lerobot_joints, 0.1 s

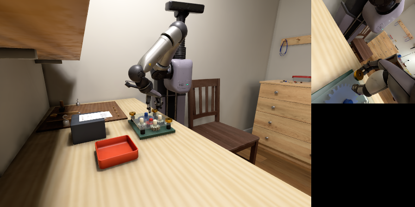R joints 134 -8 -48 117 -131 85 -6, 310 -269 839, 0 0 -100, -36 93 0, 38, tips 13 17 105, 22 68 106, 6 66 106, -8 34 55. Torso joints 645. Base. Camera 946 -478 1043, -92 32 -25, 33 95 0
{"j1.pos": 134.2, "j2.pos": -8.4, "j3.pos": -47.7, "j4.pos": 116.6, "j5.pos": -130.8, "j6.pos": 84.6, "j7.pos": -5.6, "grip.pos": 47, "thumb_x.pos": 12.8, "thumb_y.pos": 17.0, "thumb_z.pos": 104.7, "index_x.pos": 21.6, "index_y.pos": 67.9, "index_z.pos": 105.8, "middle_x.pos": 5.6, "middle_y.pos": 66.2, "middle_z.pos": 105.6, "ring_x.pos": -8.4, "ring_y.pos": 34.2, "ring_z.pos": 54.9, "t1.pos": 645.0, "forward.pos": 0.0, "left.pos": 0.0, "turn_left.pos": 0.0}

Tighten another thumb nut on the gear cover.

{"j1.pos": 135.2, "j2.pos": -9.5, "j3.pos": -47.6, "j4.pos": 119.6, "j5.pos": -130.3, "j6.pos": 83.4, "j7.pos": -6.8, "grip.pos": 38, "thumb_x.pos": 13.0, "thumb_y.pos": 17.3, "thumb_z.pos": 104.7, "index_x.pos": 19.2, "index_y.pos": 60.6, "index_z.pos": 105.5, "middle_x.pos": 5.3, "middle_y.pos": 60.1, "middle_z.pos": 105.1, "ring_x.pos": -8.5, "ring_y.pos": 34.3, "ring_z.pos": 54.7, "t1.pos": 645.0, "forward.pos": 0.2, "left.pos": -0.1, "turn_left.pos": 0.0}
